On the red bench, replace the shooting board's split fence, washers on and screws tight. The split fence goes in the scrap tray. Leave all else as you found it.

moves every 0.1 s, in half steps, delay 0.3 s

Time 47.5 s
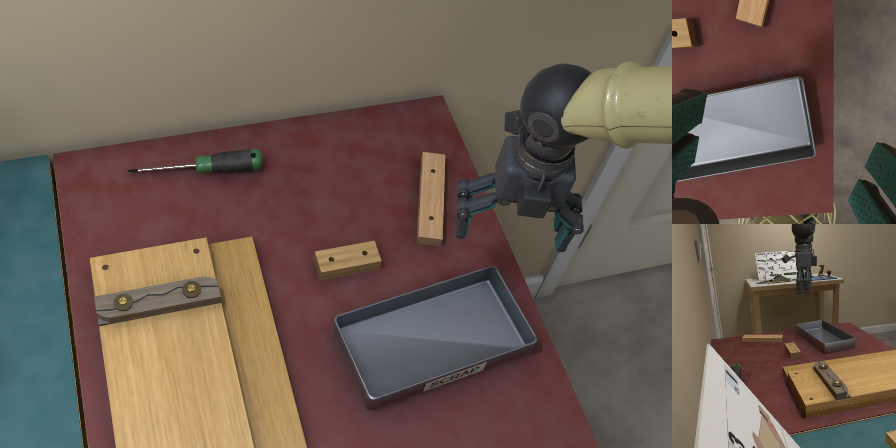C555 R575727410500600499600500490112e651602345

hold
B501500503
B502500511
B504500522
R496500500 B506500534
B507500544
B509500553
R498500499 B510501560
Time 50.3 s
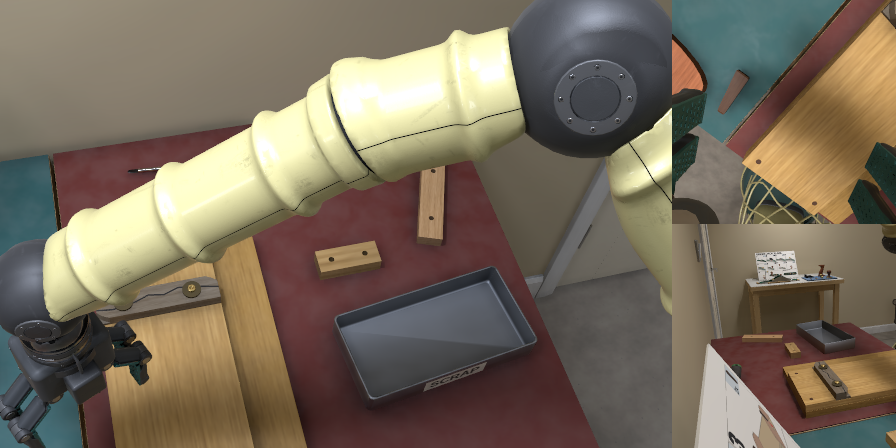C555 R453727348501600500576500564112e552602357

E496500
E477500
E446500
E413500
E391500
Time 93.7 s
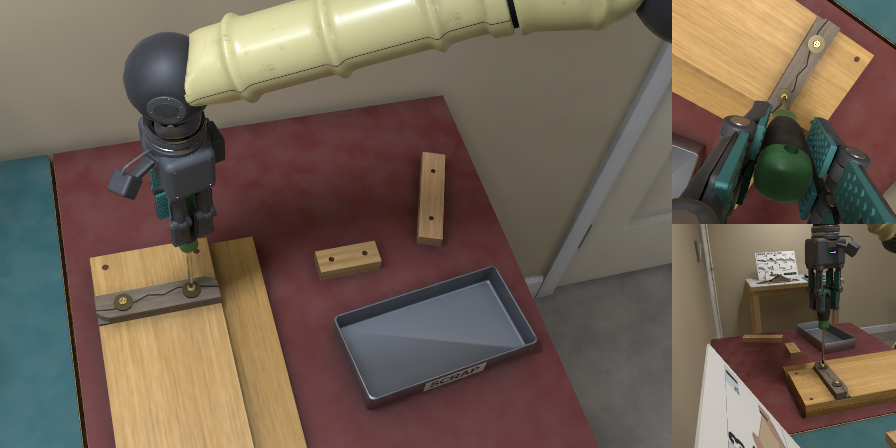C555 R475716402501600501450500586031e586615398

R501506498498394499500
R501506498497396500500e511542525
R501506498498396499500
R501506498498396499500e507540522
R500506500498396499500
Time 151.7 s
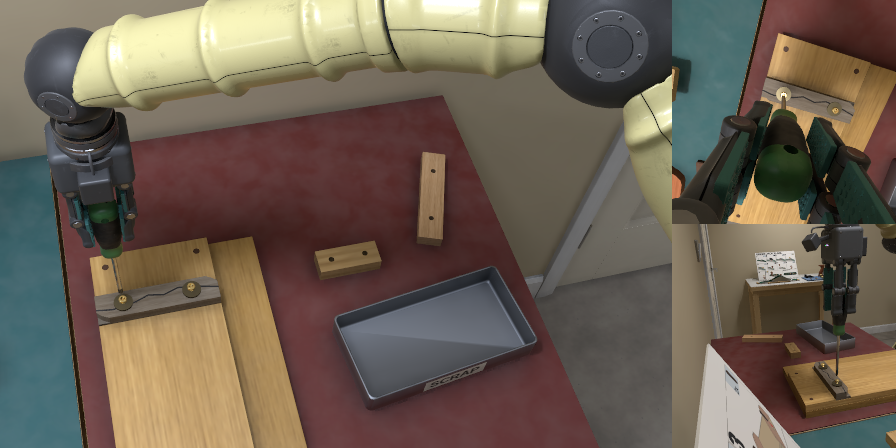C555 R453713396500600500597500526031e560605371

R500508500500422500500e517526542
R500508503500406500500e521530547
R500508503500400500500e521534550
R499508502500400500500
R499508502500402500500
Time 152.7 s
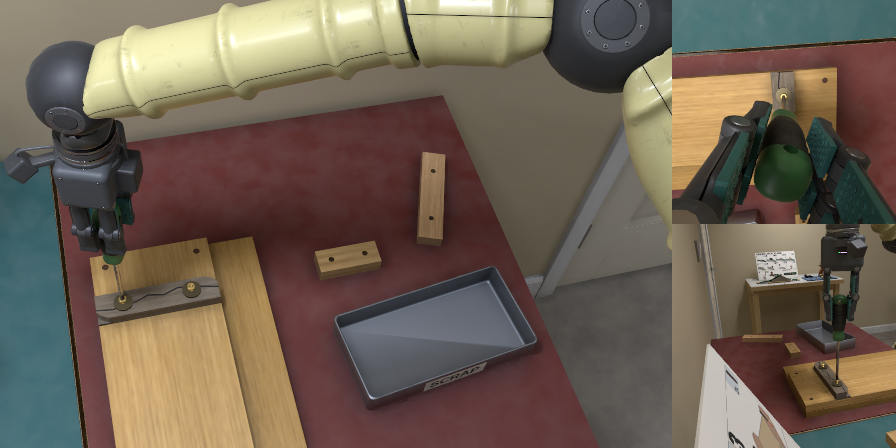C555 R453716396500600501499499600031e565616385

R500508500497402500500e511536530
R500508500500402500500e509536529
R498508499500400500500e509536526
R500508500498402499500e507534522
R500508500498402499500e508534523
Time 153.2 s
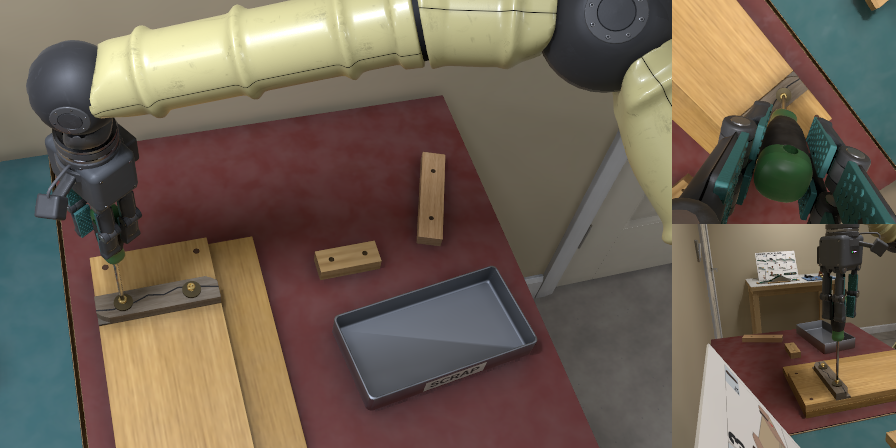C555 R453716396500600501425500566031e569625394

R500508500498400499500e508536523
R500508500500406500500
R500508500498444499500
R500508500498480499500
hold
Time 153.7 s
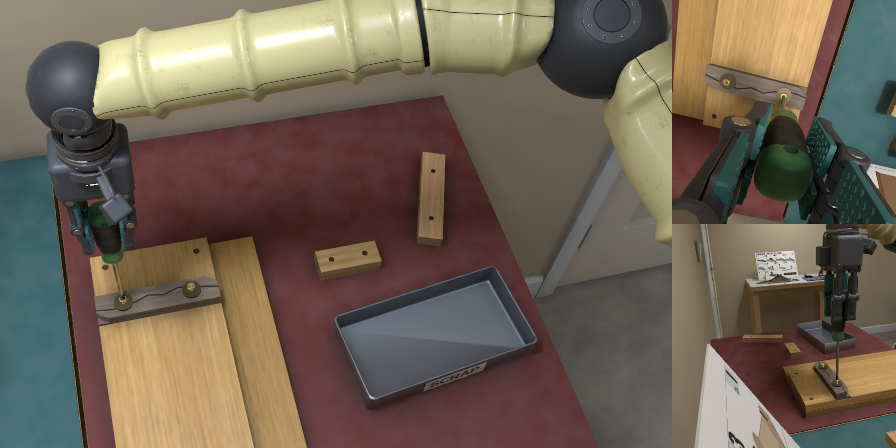C555 R453716396500600501403500477031e571633400

hold
R502490501
R500476500499506502500
R500476500499544502500e502482494
R501490498498584499500e497480488
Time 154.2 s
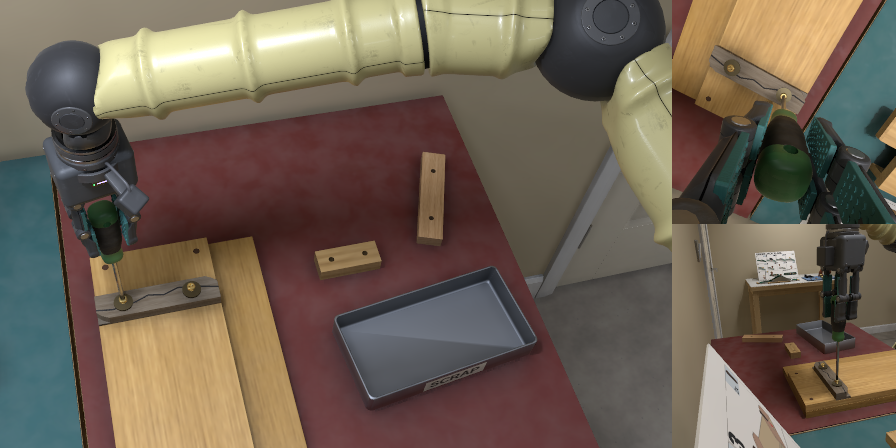C555 R453716396500600500411500454031e571635400

R501498498498598499500e493472483
R500500500500600500500
R520498507500572500500e515472493
R546496515500538500500e542478513
R573496528500524500500e566476528
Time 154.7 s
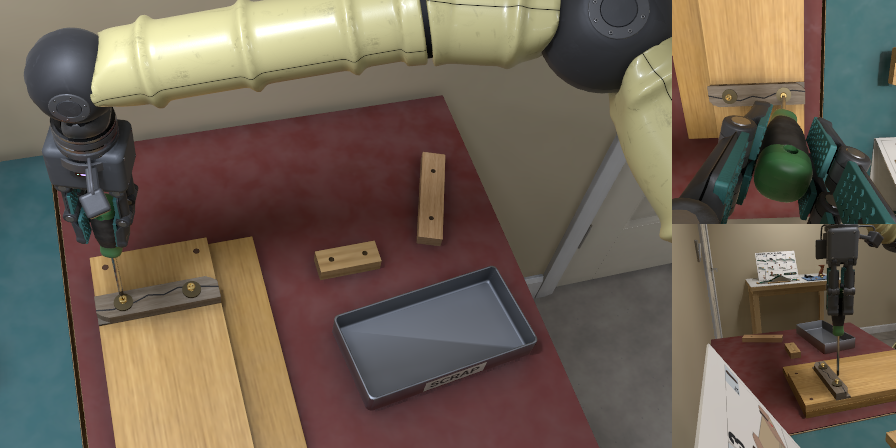C555 R453713396500600499400500505031e571629398

R592496533500524500500e581472531
R596496534500526500500e588472528
R597498533498526499500e586474524
R593498535499526494500e576478517
R588498538499526492500e564482514
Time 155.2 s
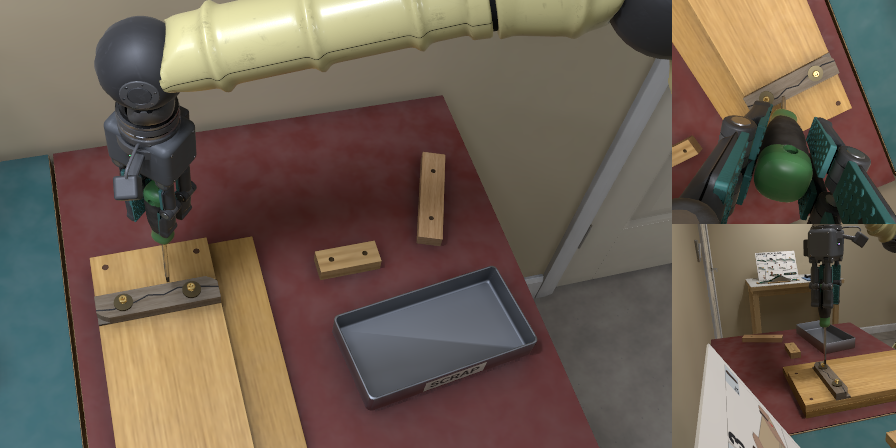C555 R470712403499600500413499550031e584621401

R584498538498524489500e555484510
R582498537501524488500e553484506
R580502535501526488500e548488505
R574506534501526488500e544490504
R558522529501526488500
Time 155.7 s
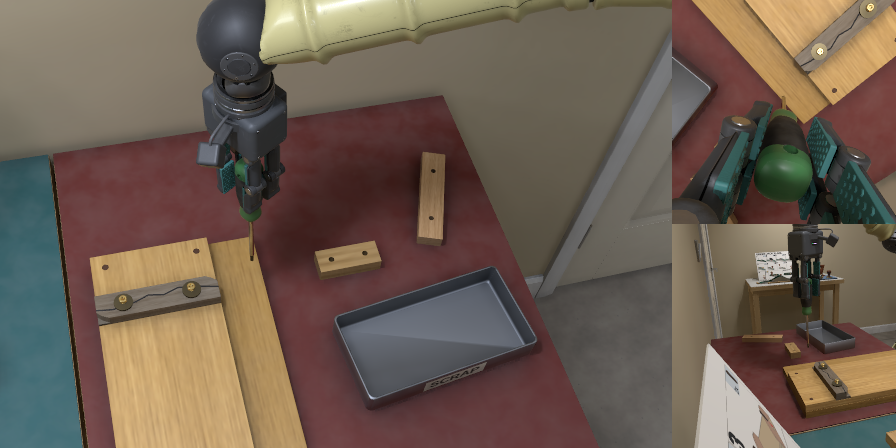C555 R495712413505600499428504569031e605615406

R539540521501524488500
R522544513504522488500
R512536511503518490500
R505520506502510494500
hold
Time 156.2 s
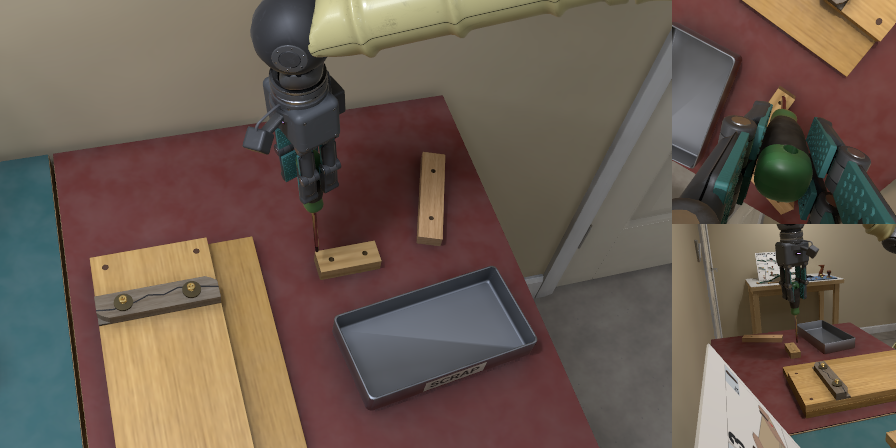C555 R512718421514599498448509585031e614614408

hold
hold
R503510502
R510522507e506516512
R509528504
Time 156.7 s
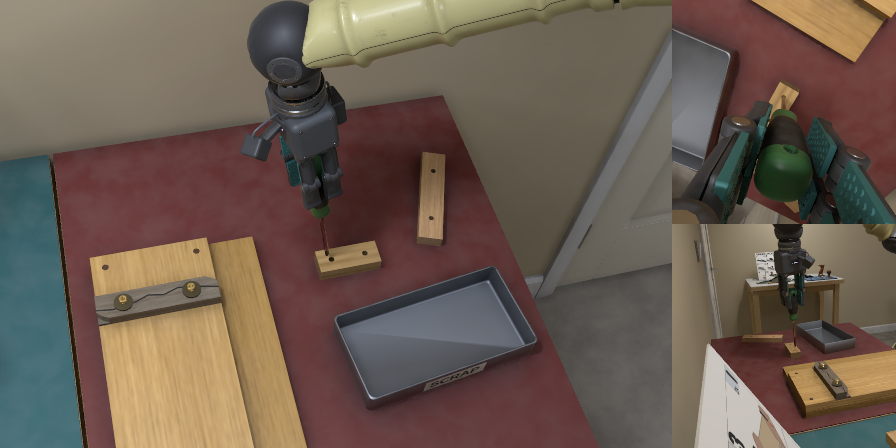C555 R513722422518598498454510588031e611615408

R507528500
R504526498
R502522497
R501514498
hold
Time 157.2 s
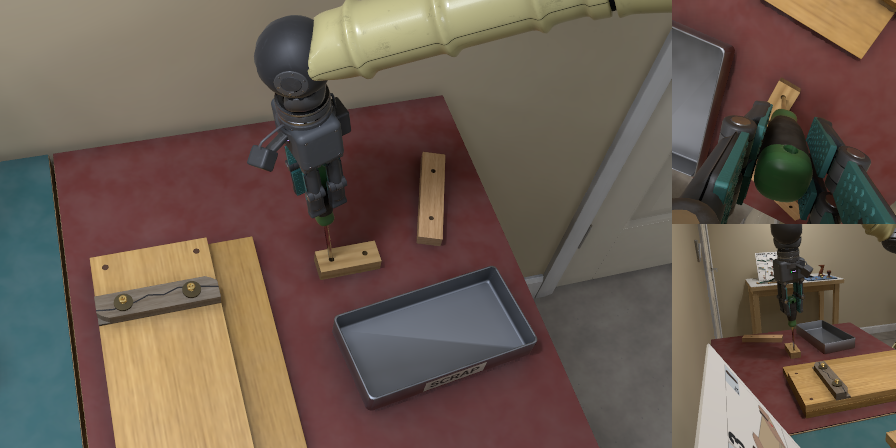C555 R515729423518598498454510588031e611618410

hold
R502512501497500500529
hold
hold
hold
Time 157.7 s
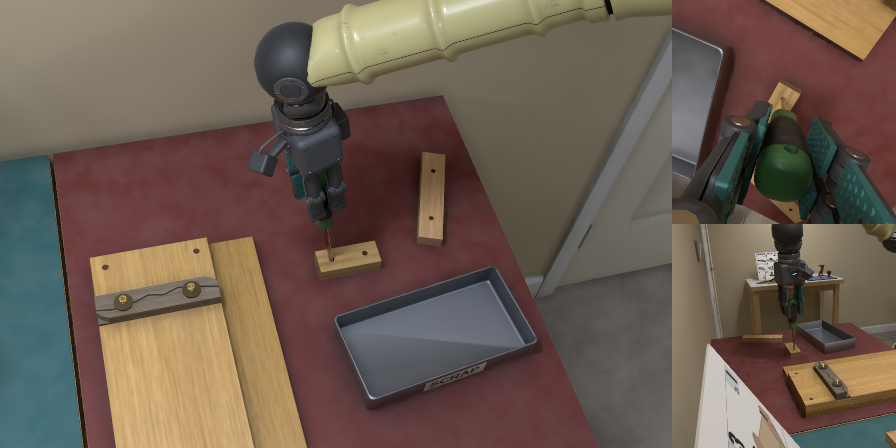C555 R515730423518598498454510588031e611618410

hold
R500496497
R497484498
R493464500
R490440500e505480489
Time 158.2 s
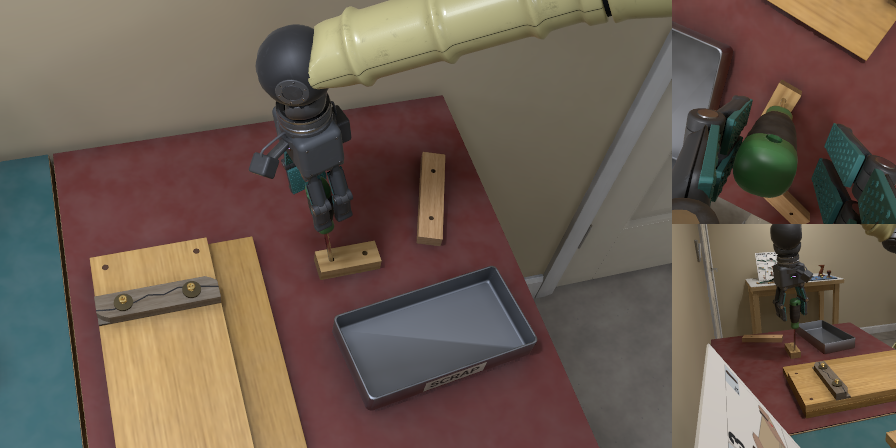C555 R515732423518598497454511588060e611619410

R486420500e506474485
R475438494502496501472e495480487
R460482481500488503500
R446526469499482504500
R436550462499478509500
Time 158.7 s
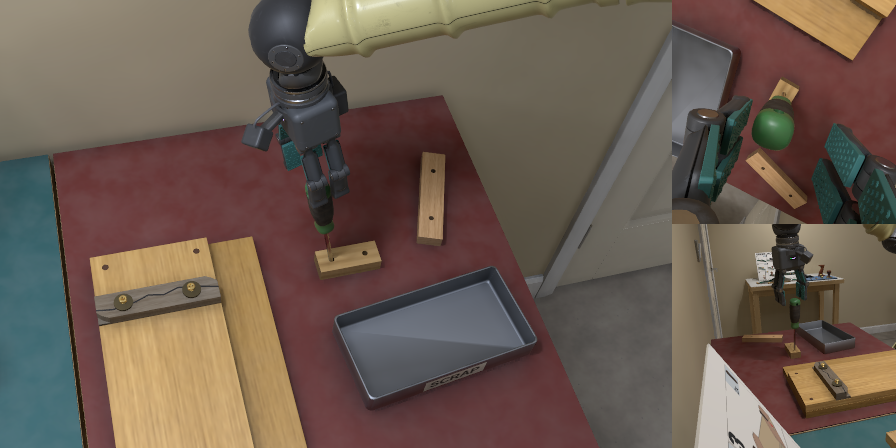C555 R512717423517598498453510588060e612615408

R433560460499476509500e449536506
R436574459499474509500e447546509
R429586462498474513500e448550507
R427576461498474513500e450548504
R434560455498476513500e450544501
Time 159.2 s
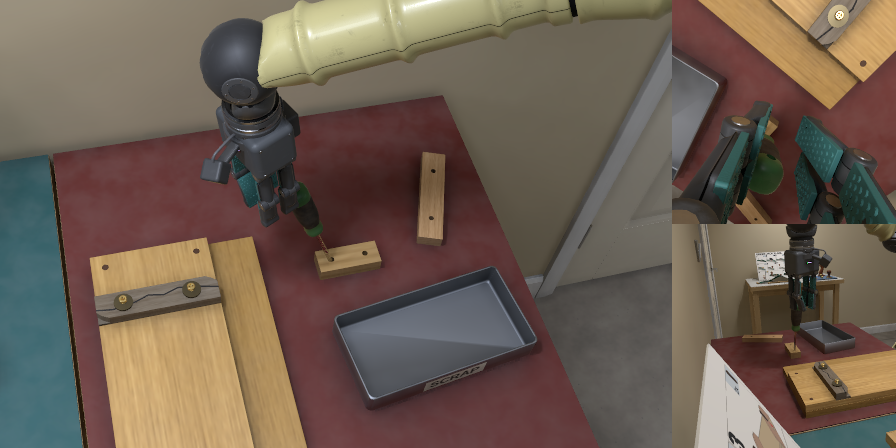C555 R499722415514599500439508579031e601618406

R437556457499476512500e451544500
R441556465500478510500
R451552472499480509500
R468532480498464506500
R488510489499428504500e501534516
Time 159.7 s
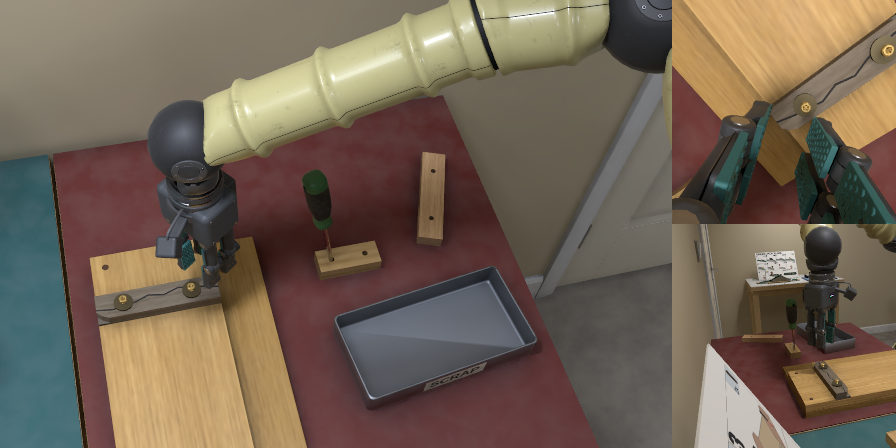C555 R478743402504600500420503560032e585631407

R498502496500404503500e517532522
R502502501500398500500
R499502502500414500500e511528515
R498498499500454500500
hold
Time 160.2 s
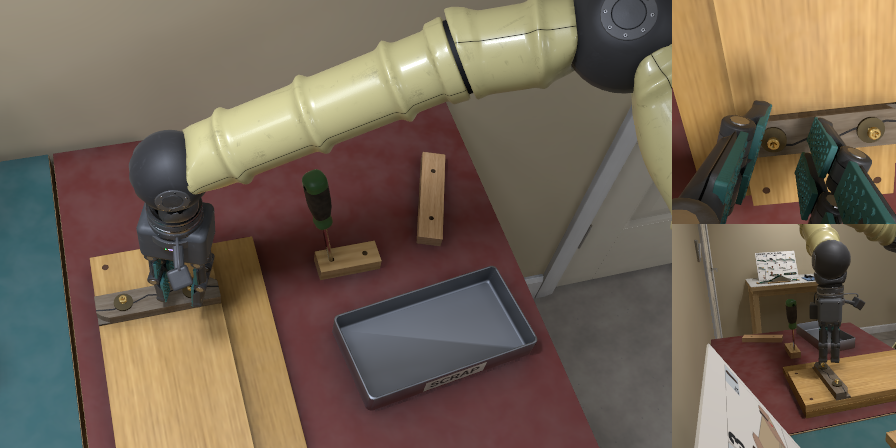C555 R473749399501600500400501503032e581640409

hold
hold
R508518499499500502500
R517536500
R514540500
R507532500502500501500
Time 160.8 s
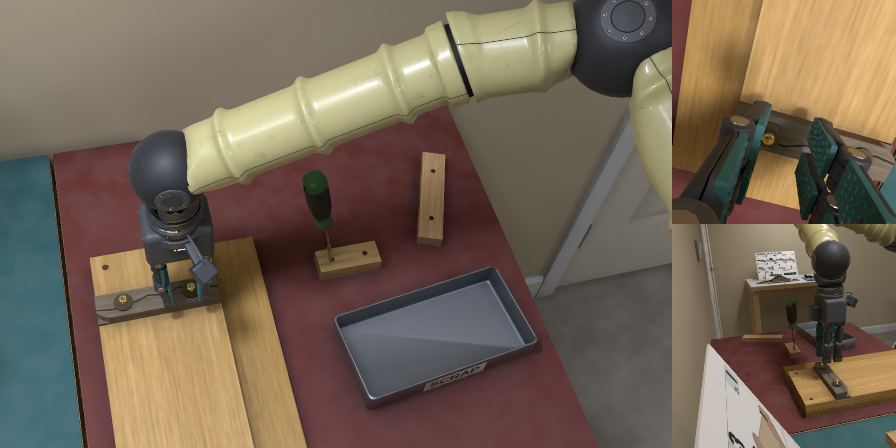C555 R473749399501600500404501473032e582643410

R503520500
R501512498
R501512498498500499485
hold
hold
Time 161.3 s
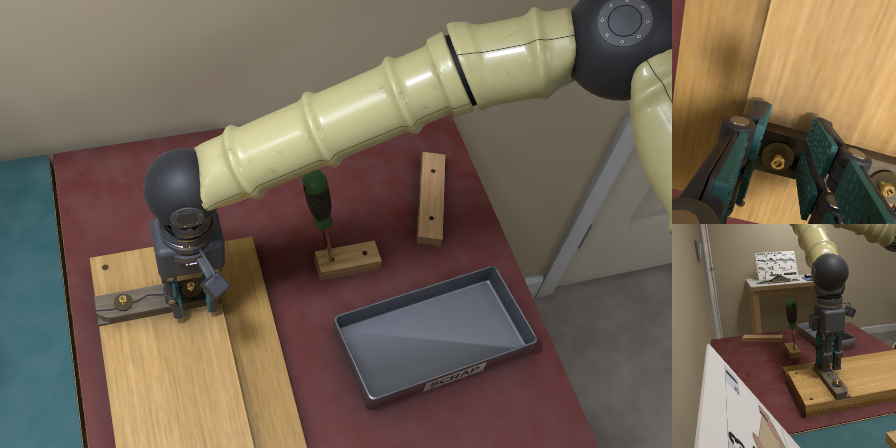C555 R475757399500600500404500473032e583646412

hold
hold
R501504498499500502492
R501496498
R501492498e505504503
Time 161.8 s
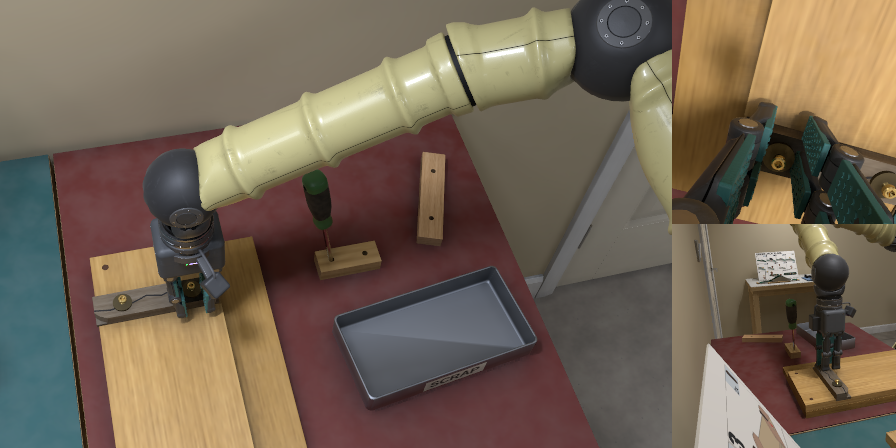C555 R476757399500600500404500473024e583646411

R498490499
R500494500
R500496500
R500496500
R500496500
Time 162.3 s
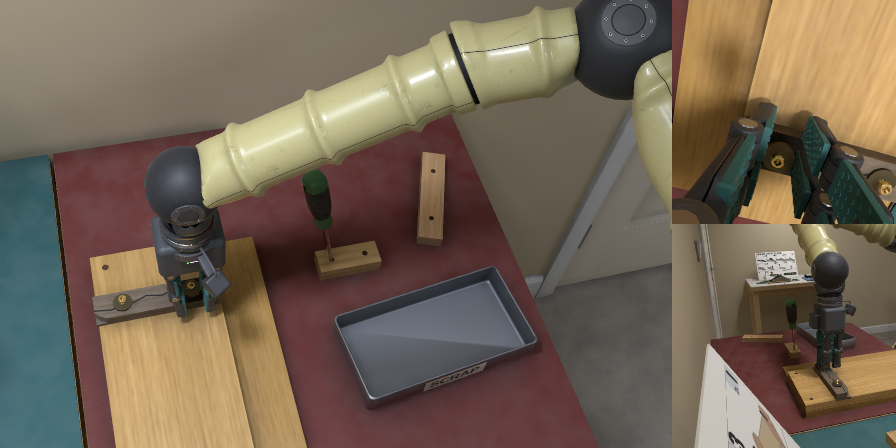C555 R476755399499600500404499473024e584646412

R500496500
R500494500
R500482500
R500470500
R498466499
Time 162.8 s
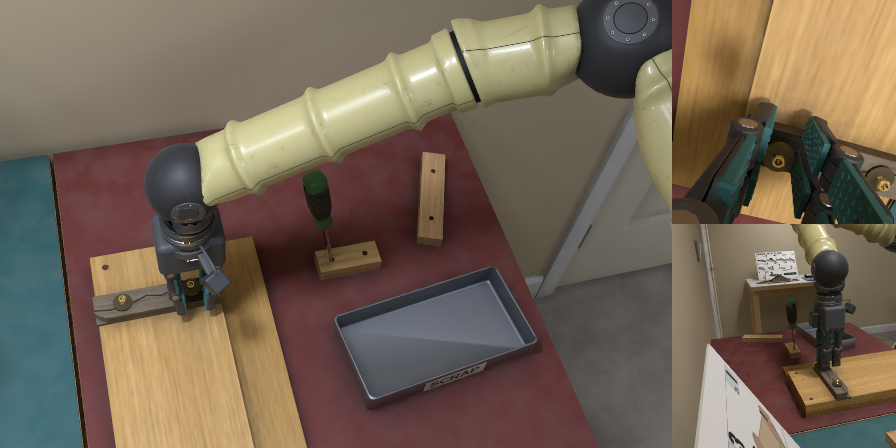C555 R476755399499600500404499473024e584645412

R500470497
R501482498
R500492500
hold
hold
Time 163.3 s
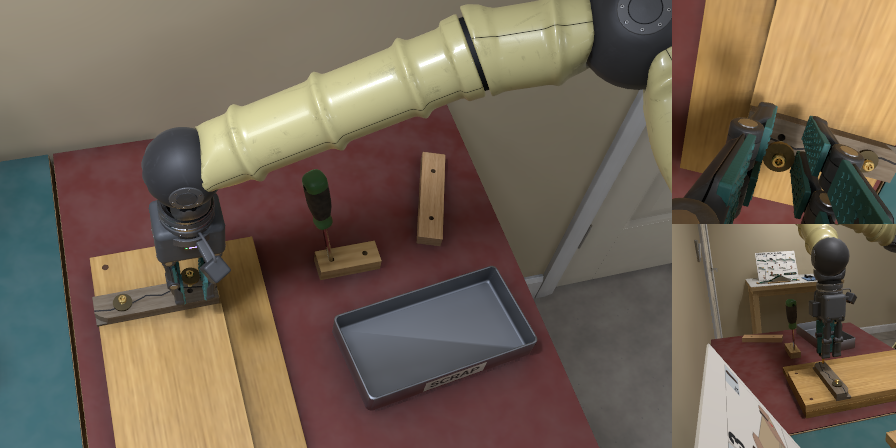C555 R476747399499600500404499473024e586641411

R515498503e514502508
R537494507501500498500e532494513
R567496499e556484518
R590500488
R600504483
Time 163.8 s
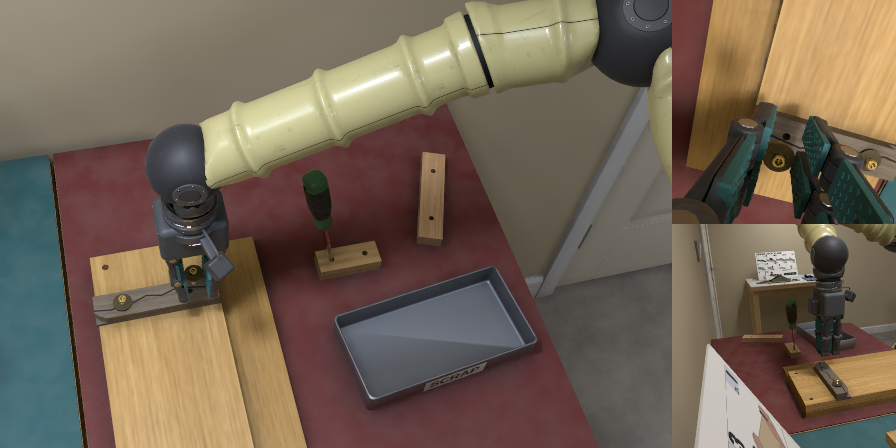C555 R478747400500600500404500473024e587640412

R603502483e586480517
R605504484e586488517
R603504487e586490514
R598504497e585492512
R593506507e586496510
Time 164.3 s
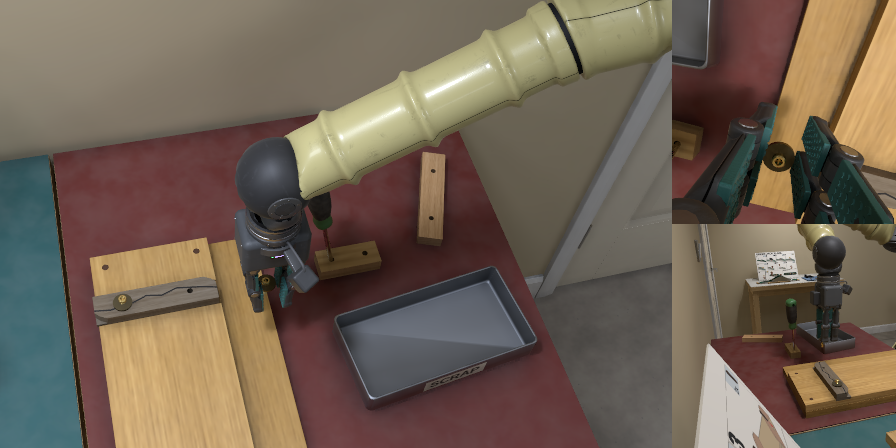C555 R503747396499600501404500473024e607635416

R585504522e586502507
R581504538e584508506
R572504554e583512505
R564504568e578514504
R561504580e575518502
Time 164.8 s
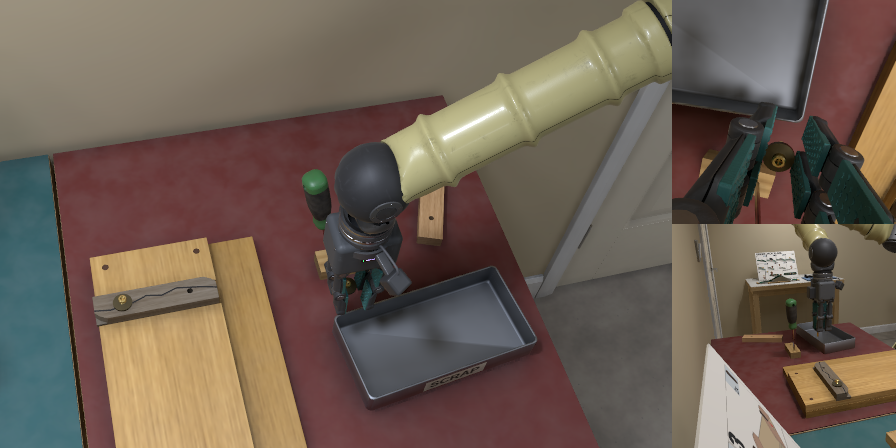C555 R527748398499600501404500473024e631633420

R559504586e569520500
R558504588e567522499
R556504584e558520497
R553514570e551520497
R548522554e541520497
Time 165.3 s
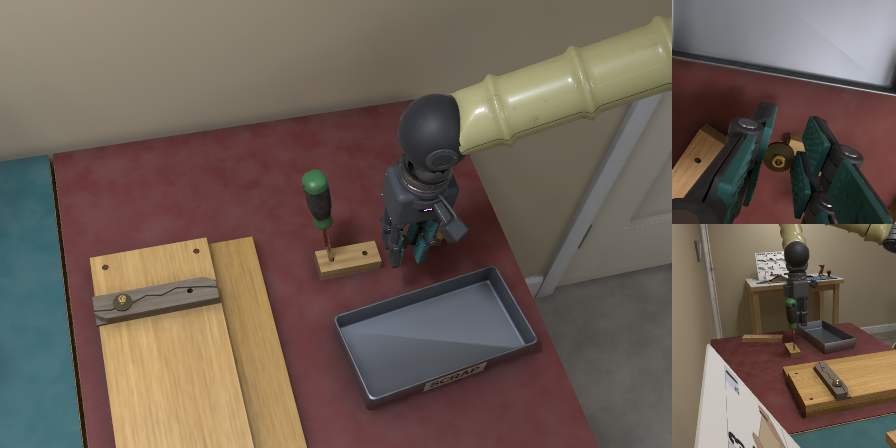C555 R545749417500600500404500473024e654638421

R540528533e530520499
R530526517
R514516505
hold
hold
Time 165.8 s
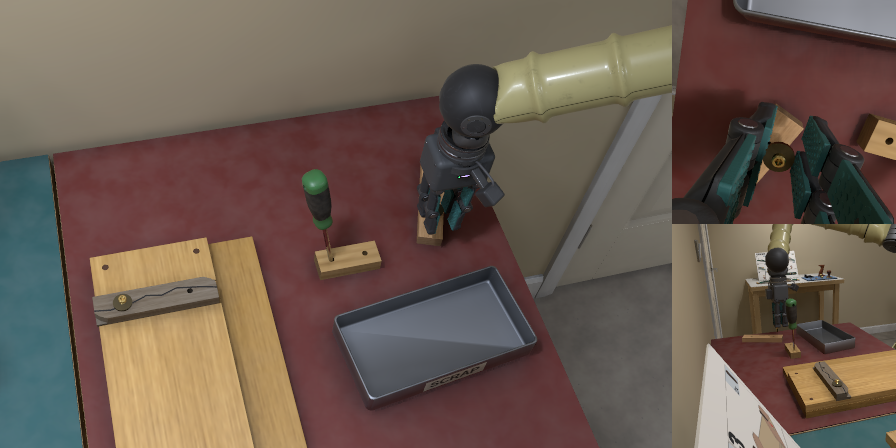C555 R560755435500600500404500473024e667644420

hold
hold
R499502509
R494506518
R494512515
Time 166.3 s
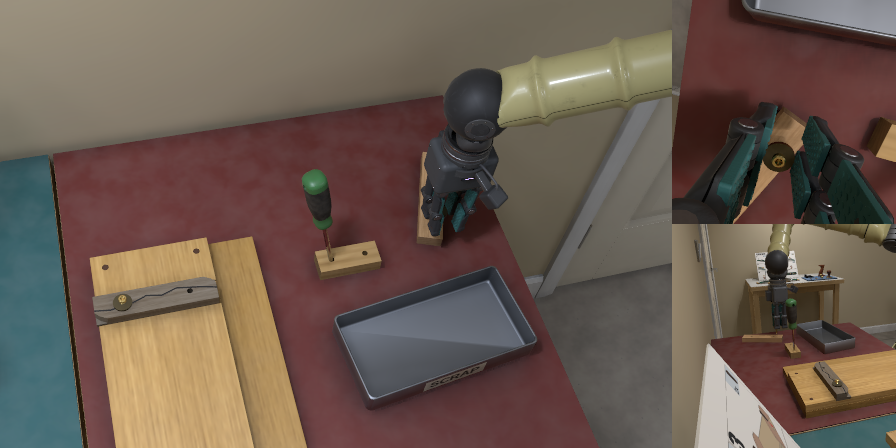C555 R561756436500600500404500473024e668645420

R497514508
R500516503
R500514500
R498510499
hold
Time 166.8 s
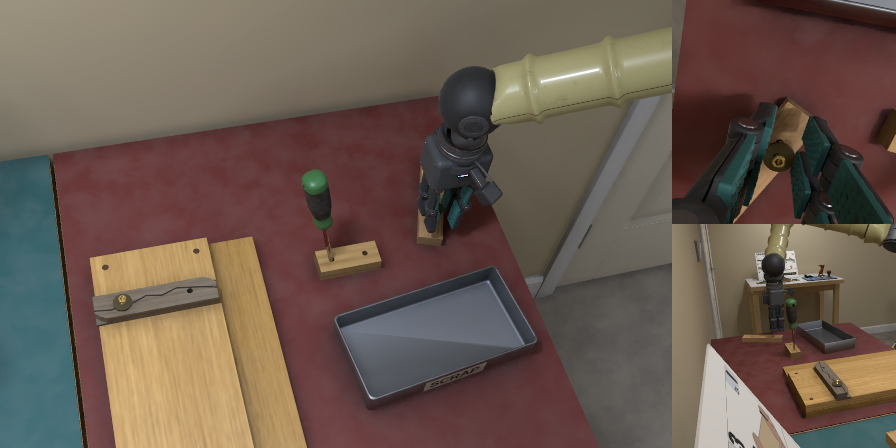C555 R560759439500600500404500473024e666646421

hold
R501498498
hold
hold
R498514499
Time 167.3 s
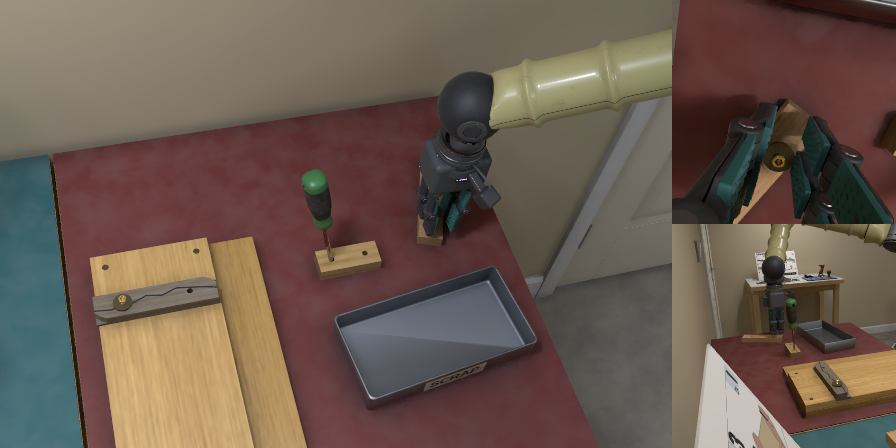C555 R560761439500600500404500473024e665646421

R498526499500500500510
R500518500500500500508e498512503
R500504500
hold
hold
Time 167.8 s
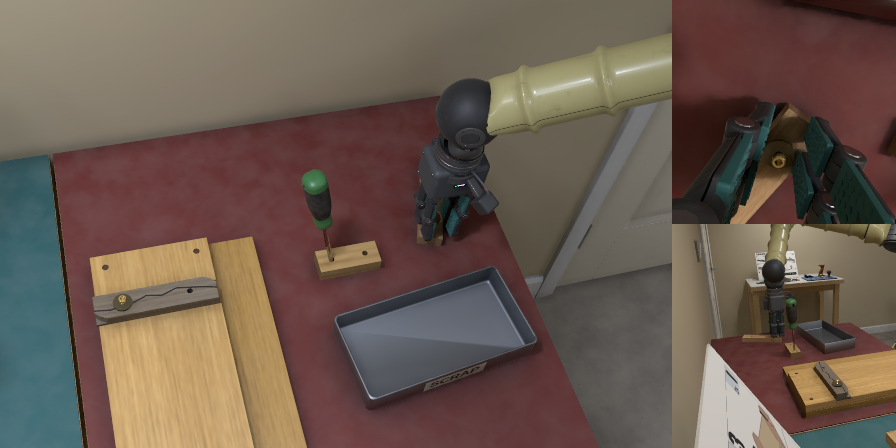C555 R560764439500600500404500473027e664647422

hold
hold
hold
R498484499
R495466497
R474454489
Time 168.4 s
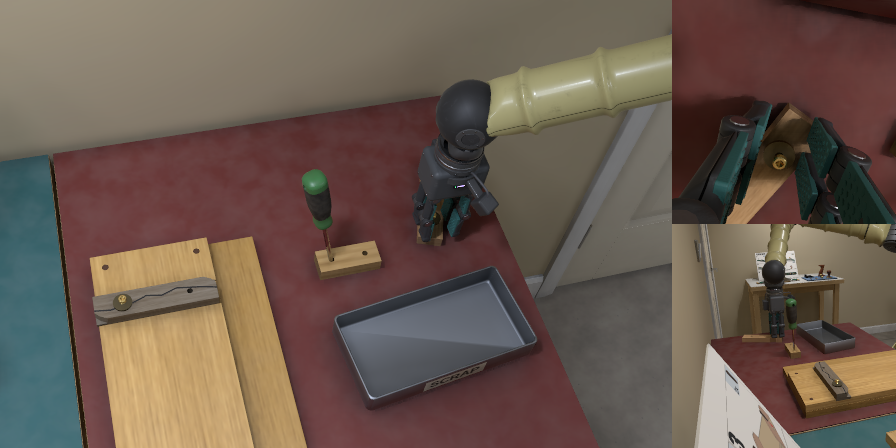C555 R560764439500600500404500473032e665648422

R448452483e464480502
R426462494
R415478513
R410488529
R409494541e413508509
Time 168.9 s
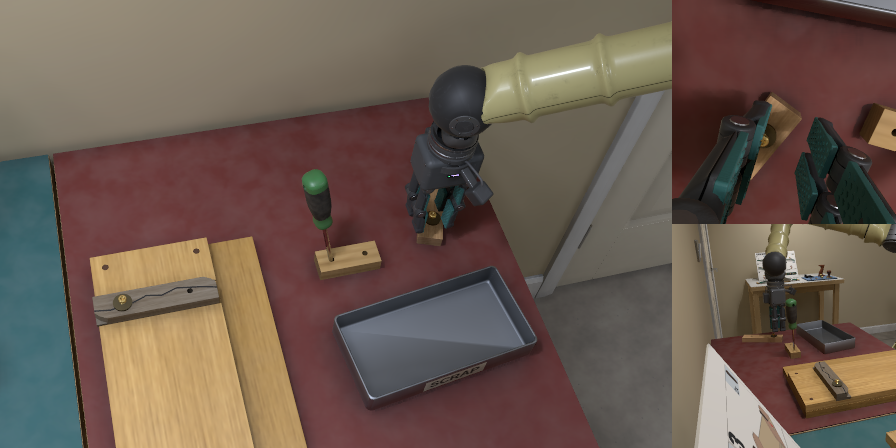C555 R557757438500600500404500473032e661644421

R410496544e415516508
R409496541e413516504
R410496529
R408498515
R407496495
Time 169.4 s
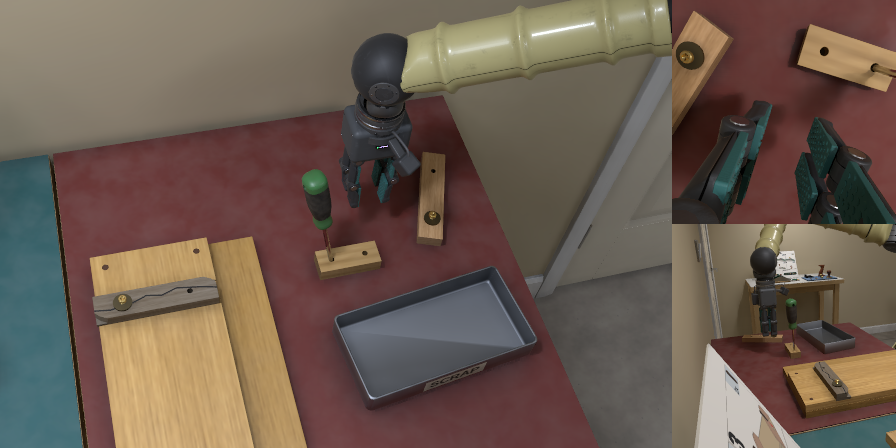C555 R530752445501600500404501473032e637644424

R409498477e421510490
R411498463e425510488
R417498451e427504485
R423498440
R428496432
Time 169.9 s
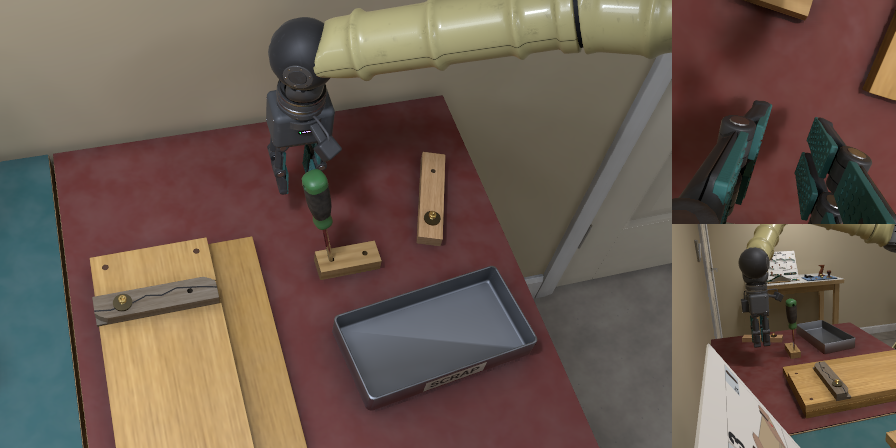C555 R505752447501600500404500473032e613647422

R433494425e444494479
R435494422e446498479
R437496423
R437496423
R435496422
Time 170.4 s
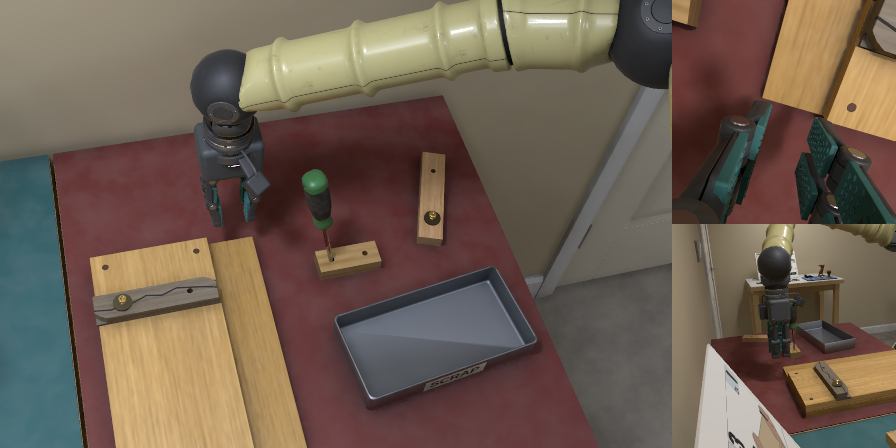C555 R486751432501600500404501473032e594647417

R437496420e442502471
R437496420e442506471
R439496424e440504467
R447496433
R460498449
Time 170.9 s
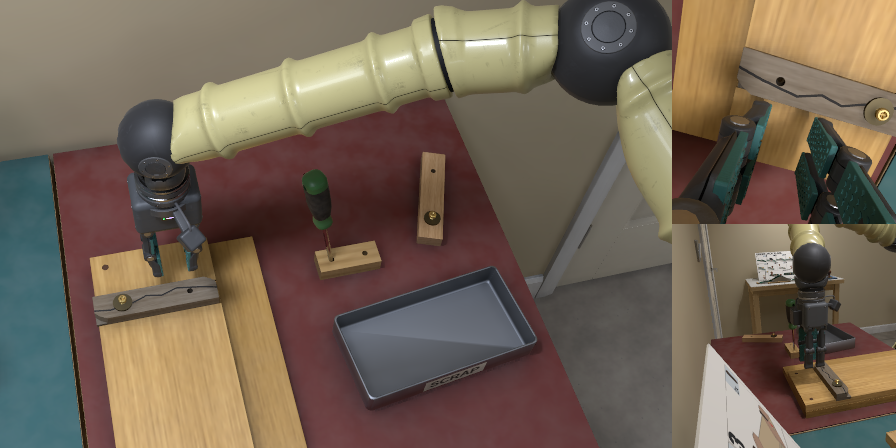C555 R468750410500600500404501473032e577645408

R480498473
hold
hold
R500500500
hold
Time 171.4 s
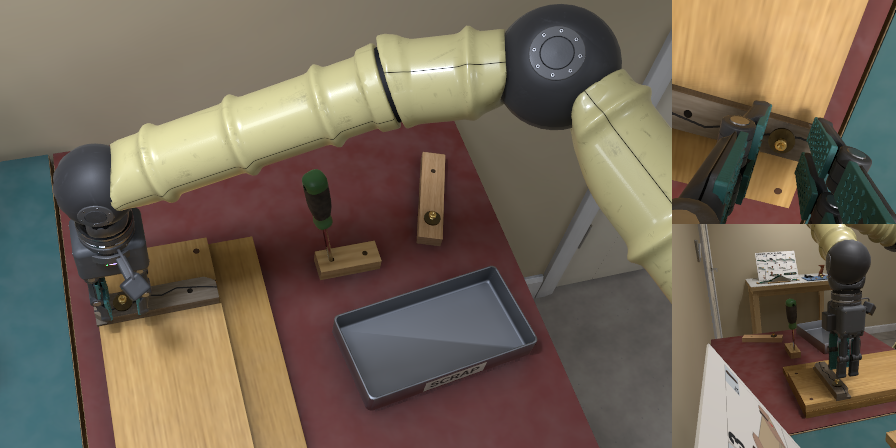C555 R454749393501600500404501473032e565645401

R498510499
R498528499
R498538499
R496534499499500502500
R498524499e498522506
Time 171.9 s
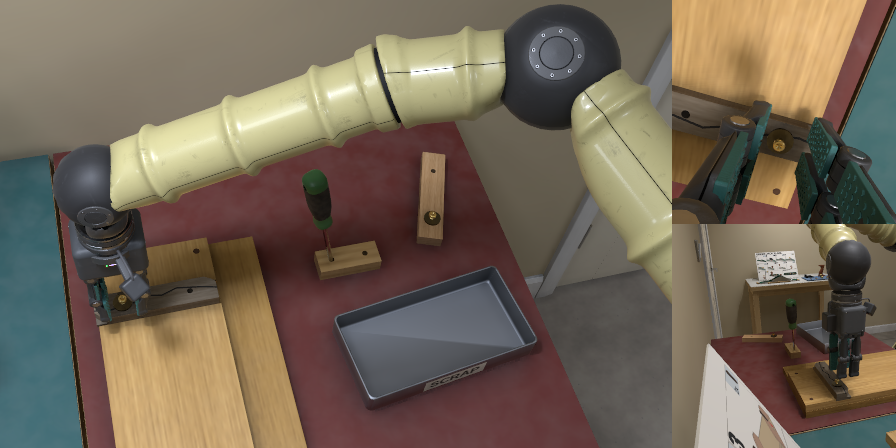C555 R454750393500600500404500473032e565646401

R501514498
R501512498500500500485
hold
hold
hold
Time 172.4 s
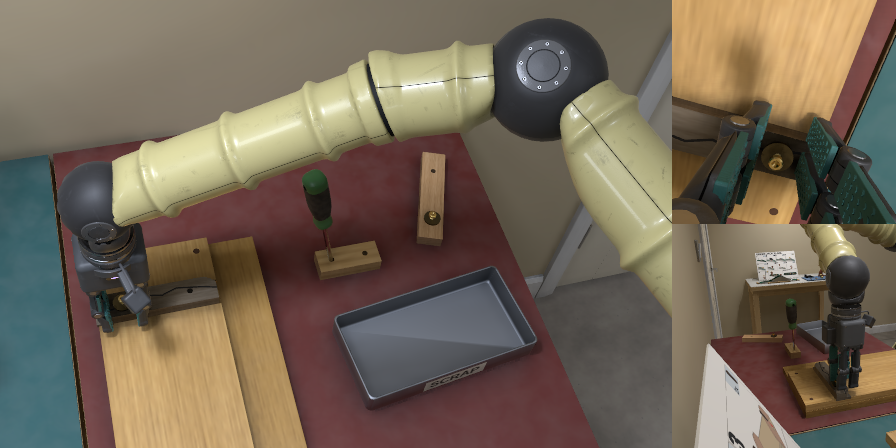C555 R454757393500600500404500473032e564650401

R498510499
R498504499497500500492
R498496499
R498492499
R501490498
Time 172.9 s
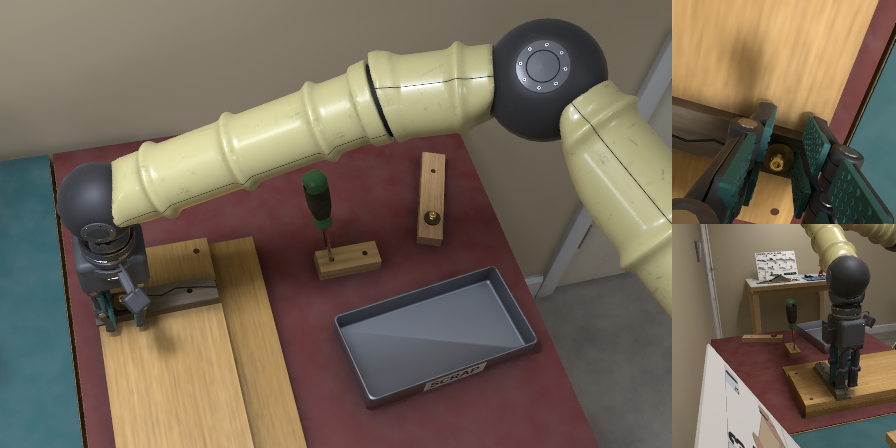C555 R454757393500600500404500473024e563650401

R501492498
R500496500
R500496500
hold
R501496498
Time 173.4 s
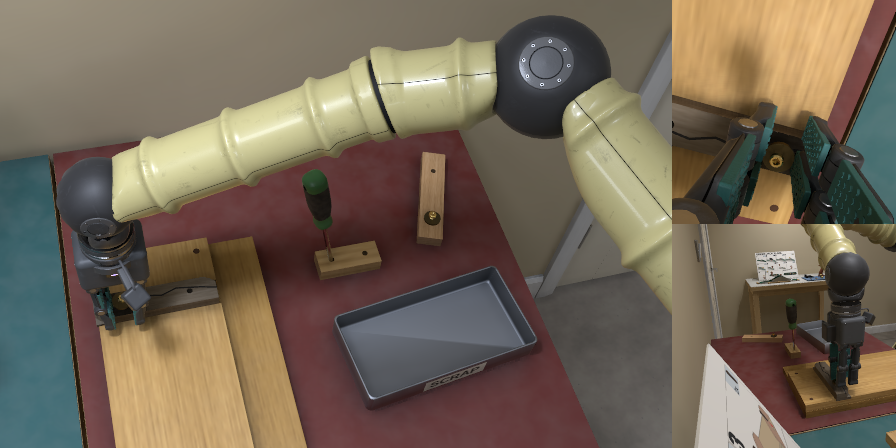C555 R454755393500600499404500473024e564649401

R498494499
R498482499
R500470500
R500466500
R500468500
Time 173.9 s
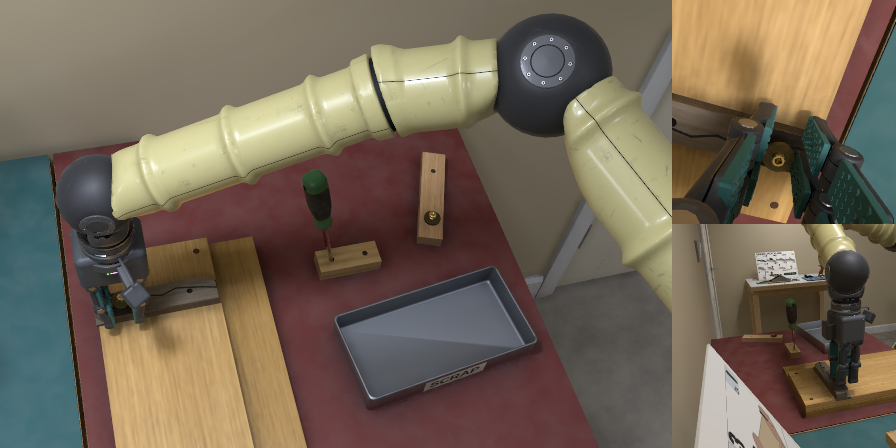C555 R454754393500600499404500473024e564649401

R500482500
hold
R500500500
hold
R504498501
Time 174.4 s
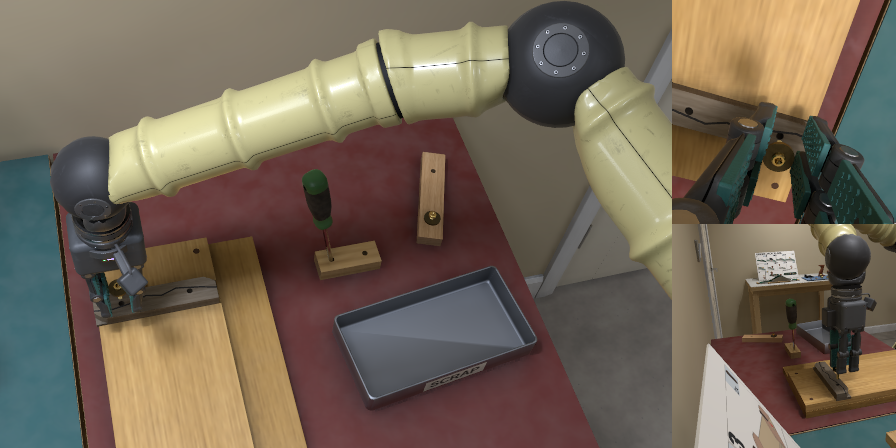C555 R454747393500600499404500473024e565644401

R516496509
R529494521503500500500e529496518
R549494545
R564498568
R572500578
R572502578e569502537
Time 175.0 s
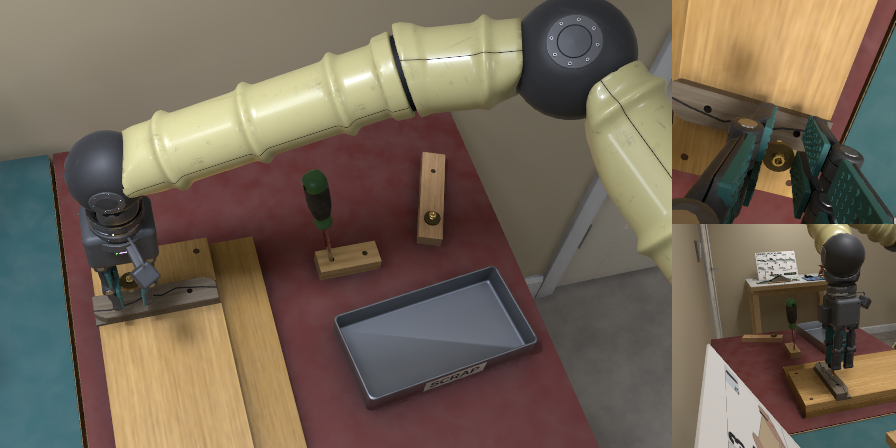C555 R458746396500600500404500473024e569644403

R570504577e570506536
R569504579e567504530
R571502580e566504528
R572502578e566504525
R573502574e565504522
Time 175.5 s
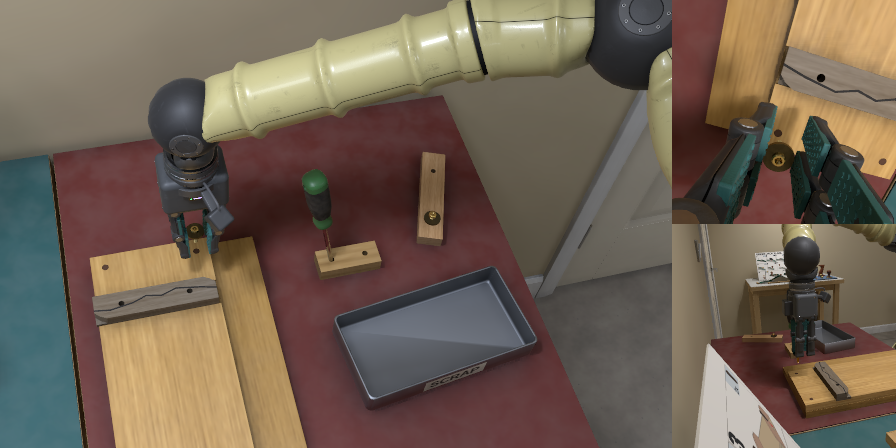C555 R478747418500600500404500473024e587643413

R574502568e569504520
R579502561e573502518
R585500553e574500516
R592500543e581496514
R594502533e583496510
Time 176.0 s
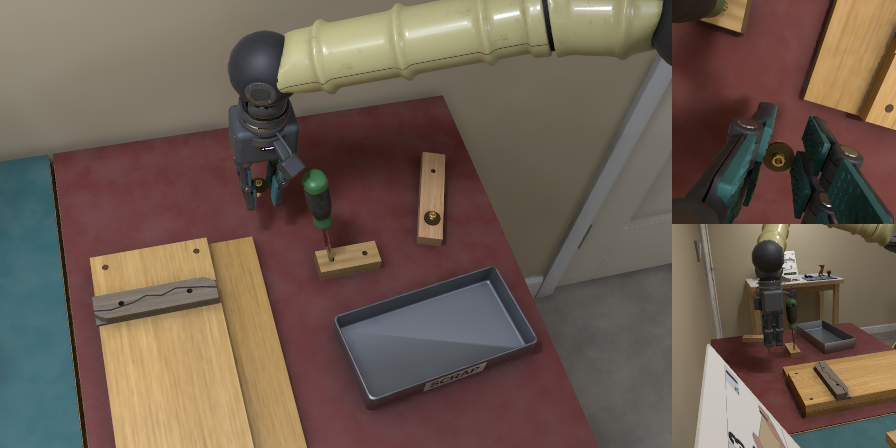C555 R496747437500600500404500473024e606644420

R597502525e590498508
R601502520
R605502518
R604502516e597504498
R603502514
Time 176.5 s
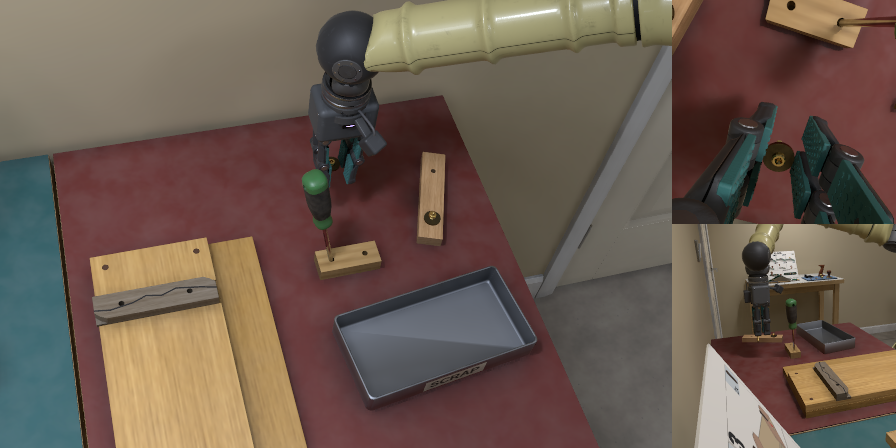C555 R524748449500600501404500473024e630643423

R602504516
R590512518
R574522521e563520494
R552528520
R531528515
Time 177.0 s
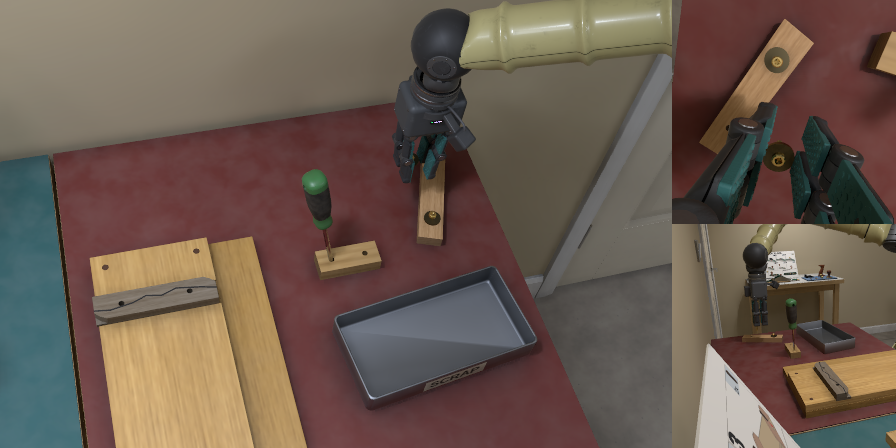C555 R553749454499600500404500473024e657644422

R513516507
hold
hold
hold
hold
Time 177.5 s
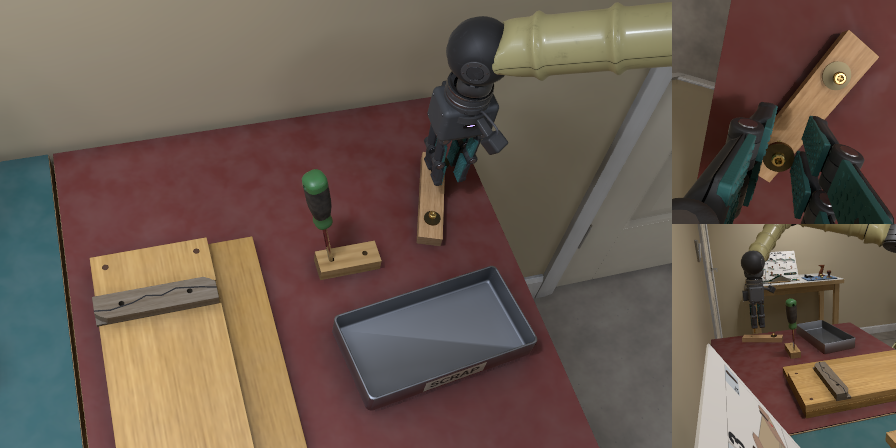C555 R563755458500600500404500473024e667648421

hold
R500498500
R499498502
hold
hold
hold
